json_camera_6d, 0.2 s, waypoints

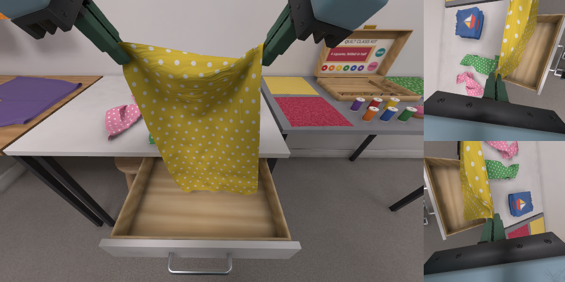R 83 -131 245, -27 26 93, -2 -96 26, 2. L -139 -134 246, 24 32 92, -2 95 -32, 2. Base. Head 0 42. Camera 1174, 0 -74 -67
{"right": {"position": [0.083, -0.131, 0.245], "rotation": [-0.962, -0.051, -0.267, -0.022, -0.965, 0.263], "gripper": 0.002}, "left": {"position": [-0.139, -0.134, 0.246], "rotation": [0.972, -0.060, -0.228, -0.017, 0.946, -0.322], "gripper": 0.002}, "base": [0.000, 0.000, 0.000], "head": [0.000, 0.733]}

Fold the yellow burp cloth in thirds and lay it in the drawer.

{"right": {"position": [0.083, -0.127, 0.246], "rotation": [-0.947, -0.004, -0.322, -0.058, -0.981, 0.184], "gripper": 0.000}, "left": {"position": [-0.141, -0.129, 0.240], "rotation": [0.974, -0.065, -0.217, -0.016, 0.936, -0.351], "gripper": 0.000}, "base": [0.000, 0.000, 0.000], "head": [0.000, 0.732]}
